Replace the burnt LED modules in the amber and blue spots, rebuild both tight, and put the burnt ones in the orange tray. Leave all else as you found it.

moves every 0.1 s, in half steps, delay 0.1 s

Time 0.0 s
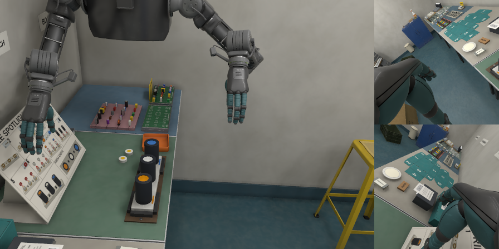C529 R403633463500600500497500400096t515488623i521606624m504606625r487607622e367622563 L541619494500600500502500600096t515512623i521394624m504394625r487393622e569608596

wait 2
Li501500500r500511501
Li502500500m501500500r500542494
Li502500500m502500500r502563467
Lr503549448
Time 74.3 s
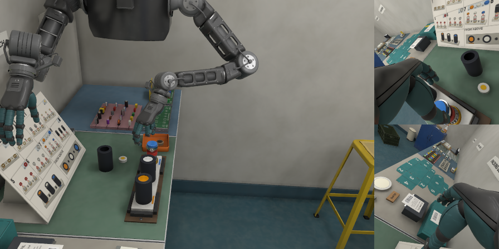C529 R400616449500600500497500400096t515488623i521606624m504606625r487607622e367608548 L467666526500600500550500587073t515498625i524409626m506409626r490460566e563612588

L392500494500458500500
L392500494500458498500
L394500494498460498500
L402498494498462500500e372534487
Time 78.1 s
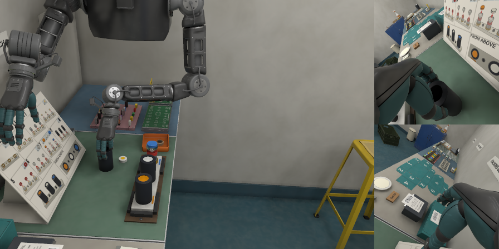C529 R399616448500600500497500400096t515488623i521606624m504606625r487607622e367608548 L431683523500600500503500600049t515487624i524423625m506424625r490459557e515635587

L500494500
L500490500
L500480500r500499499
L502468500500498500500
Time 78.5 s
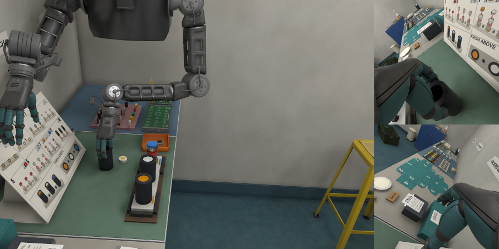C529 R399616448500600500497500400096t515488623i521606624m504606625r487607622e367608548 L431681523500600500503500600049t515487624i524423625m506424625r490458557e515635587

L508452500500496500500
L518440501500494500500
L538432501500488500500
L558428502500482500500e528496503
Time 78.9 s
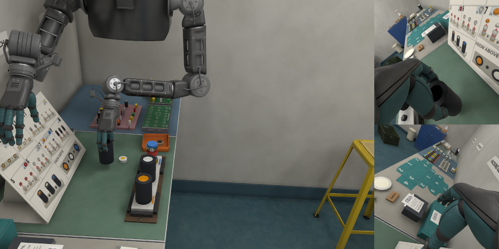C529 R399616448500600500497500400096t515488623i521606624m504606625r487607622e367608548 L433671523500600500500500600049t515487624i524423625m506424625r490457556e517635587

L572428505500478500500e536496505
L580430505500476498500e536496509
L584440507500474498500e533496515
L586452507500472500500e535496517
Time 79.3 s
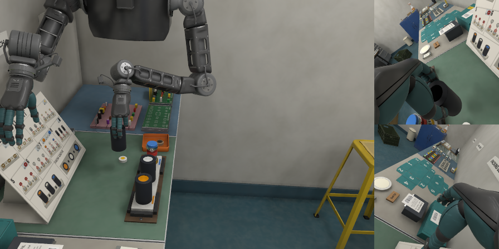C529 R400616448500600500497500400096t515488623i521606624m504606625r487607622e367608548 L449656525500600500484500599049t515487624i524423625m506424625r490457556e524634589

L586468505502472500500e539494522
L584482505502474498500e539492524
L574494505500476498500e537492525
L566500505500480498500
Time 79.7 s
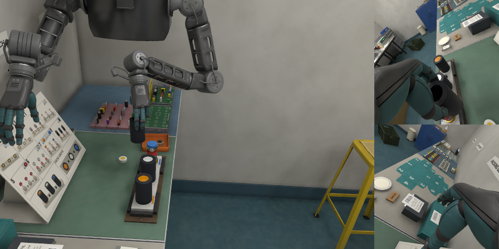C529 R399616448500600500497500400096t515488623i521606624m504606625r487607622e367608548 L466650526500600500465500594049t515487624i524423625m506424625r490457556e533633594

L548500504500486500500
L528498501500490500500
L512500500
hold
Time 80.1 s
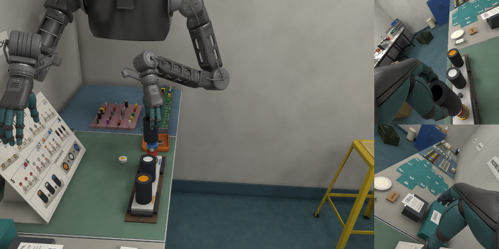C529 R400616448500600500497500400096t515488623i521606624m504606625r487607622e367608548 L475650527499600500456500590049t515487624i524423625m506424625r490457556e536632597

hold
hold
L500500500
L500504500
L502508500
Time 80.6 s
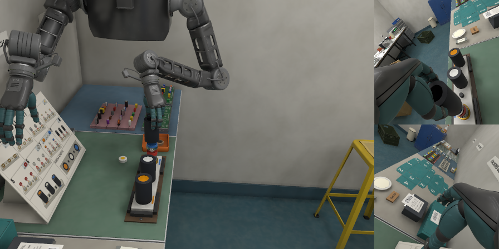C529 R399616448500600500497500400096t515488623i521606624m504606625r487607622e367608548 L475650527500600500456500590049t515487624i524423625m506424625r490457556e536632597

L502512500
L500516500
L500520502
L500522502
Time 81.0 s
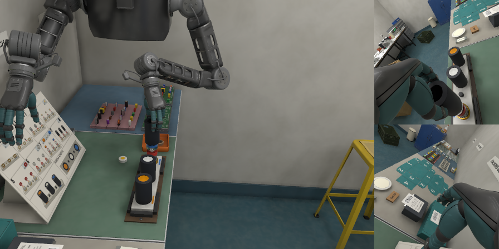C529 R400616448500600500497500400096t515488623i521606624m504606625r487607622e367608548 L476653527500600500456500590049t515487624i524423625m506424625r490457556e537632599

L500526500
L500530498
L500534500
L500538500e508498506
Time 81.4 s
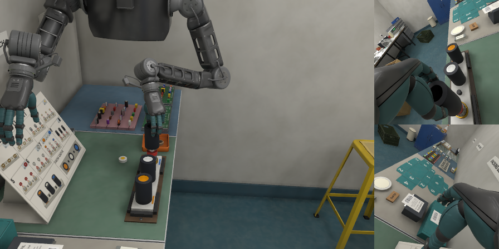C529 R399616448500600500497500400096t515488623i521606624m504606625r487607622e367608548 L476659527500600500456500590049t515487624i524423625m506424625r490457556e538632601

L500540500e508498504
L500538498
L500534500
L500528502
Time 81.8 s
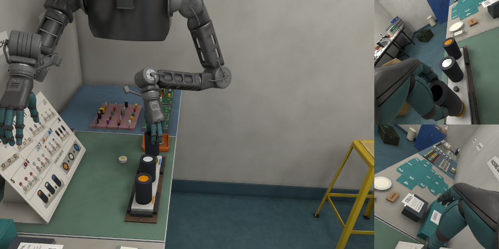C529 R399616448500600500497500400096t515488623i521606624m504606625r487607622e367608548 L476667527500600500456500590049t515487624i524423625m506424625r490457556e539631602

L500522500
L500516500
L498510500
L500508500
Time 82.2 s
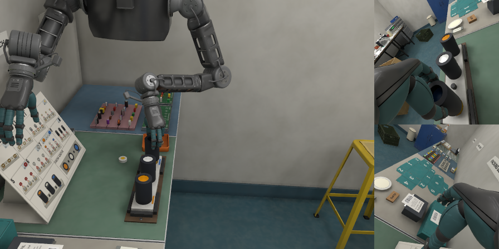C529 R399616448500600500497500400096t515488623i521606624m504606625r487607622e367608548 L476672527500600500456500590049t515487624i524423625m506424625r490457556e539631603

L500508500
L500506500
L500504500
L500502500
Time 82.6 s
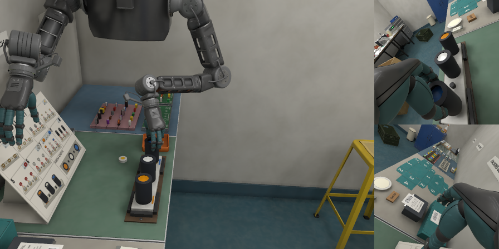C529 R400616448500600500497500400096t515488623i521606624m504606625r487607622e367608548 L475673527500600500456500590049t515487624i524423625m506424625r490457556e539631603

L500502500
hold
hold
L500500500500528500500
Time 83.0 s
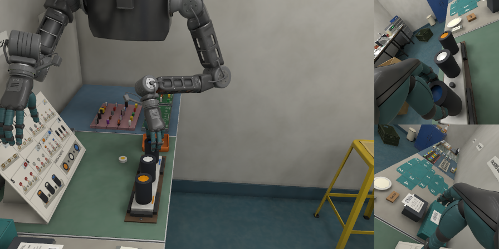C529 R400616448500600500497500400096t515488623i521606624m504606625r487607622e367608548 L475674527500600500456500590049t515487624i524423625m507424625r490457556e539631603

L498500498500558500500e569464485
L498500498500584500500
L498502498500598500500
L498502500500604502500e598416452
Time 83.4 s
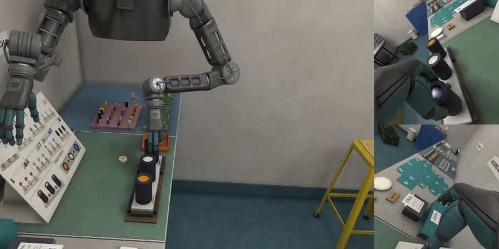C529 R400616448500600500497500400096t515488623i521606624m504606625r487607622e367608548 L475674526501600500500500600049t515487624i524423625m506424625r490457556e556621599

L498502500500604502500
L498502502500600502500
L498502502500596502500
L498502502502588502500
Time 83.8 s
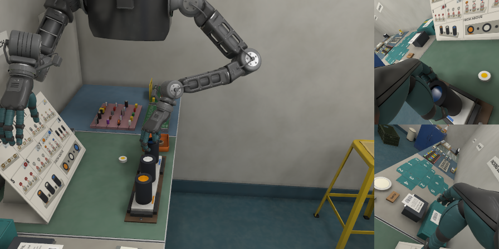C529 R400616448500600500497500400096t515488623i521606624m504606625r487607622e367608548 L475674526501600500567500574049t515487624i524423625m506423625r490457556e569605586

L498502502502582502500
L498502502500580502500
L500502502500582502500
L500502502500584500500
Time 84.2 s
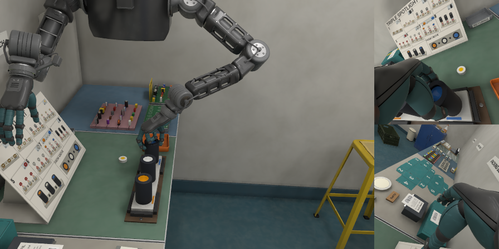C529 R400616448500600500497500400096t515488623i521606624m504606625r487607622e367608548 L475674526500600499597500523049t515487624i524422625m506423625r490457556e570597574

L500502502500590500500
L500502502502598500500e454510438
L500502502502606500500
L500502502500608500500
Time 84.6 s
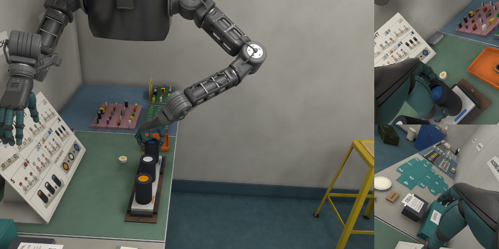C529 R399616448500600500497500400096t515488623i521606624m504606625r487607622e367608548 L474674526500600500591500458049t515486624i524422626m506423625r490457556e561598562

L502502502500608500500
L502502502500608500500
L502502502500608500500e428494439
L502502502500606500500e432482439
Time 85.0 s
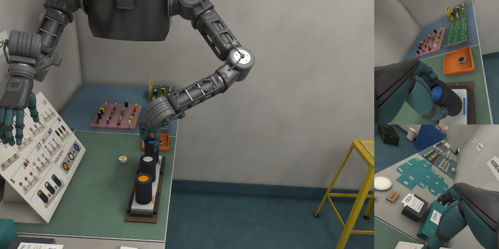C529 R399616448500600500497500400096t515488623i521606624m504606625r487607622e367608548 L474674527499600500534500406049t515486624i524422626m506423625r490457556e547599549

L504502500500606498500
L504502500500606498500
L504502500500598500500
L504502500500584500500t503482498m500509499e463480473
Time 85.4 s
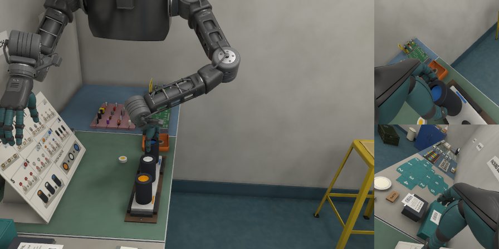C529 R399616448500600500497500400096t515488623i521606624m504606625r487607622e367608548 L474674527500600500459500409049t514486624i524422626m506423625r490457556e535596540

L502502500500558500500t502491499i499505499m500505499e475476475
L500502498t500499500i500499500m500499500
Lt500502500i500498500m500498500
Lt500504500i500496500m500496500
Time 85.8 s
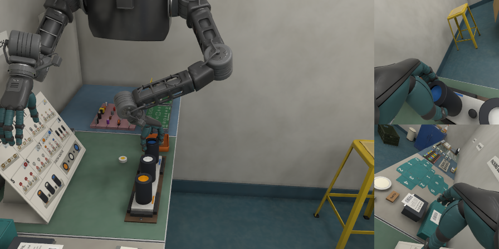C529 R399616449500600500497500400096t515488623i521606624m504606625r487607622e367608548 L475674527500600500431500428051t514488624i524421625m506422625r490457556e532593537

L498502498t501509500i500490500m500490500r500501502
Lt501507500m500490500r500502506
L498500500500482500500t501503500i500495500m500494500r500503507
L498500500500452500500r500501506
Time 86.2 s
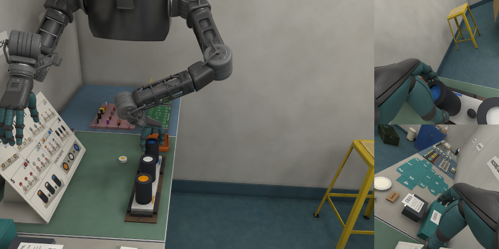C529 R399616448500600500497500400096t515488623i521606624m504606625r487607622e367608548 L475675526500600500432500426069t515496624i524412626m506412625r490459560e532594537

L500500500500422500500r500500504
L500500500500400500500r500500503e549512530
L502500500500390500500
L502500498500386500500
